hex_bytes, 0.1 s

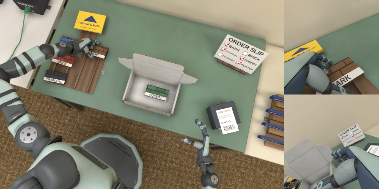R 182 977 85, -73 12 67, 68 8 73, 81, tips 13 -10 103, 18 89 104, 3 90 105, -11 90 102. L -260 1169 521, 51 84 -16, -31 1 -95, 47, tips 13 1 104, 13 -80 105, 5 -37 62, -8 -34 55. Base. Camera 1190, -1 97 23, 100 1 0

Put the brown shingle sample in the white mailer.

8008008008008008000008008008008008008008008008008008008007FB7FC8028008008006B5800800800800800800800800800800800800800800800
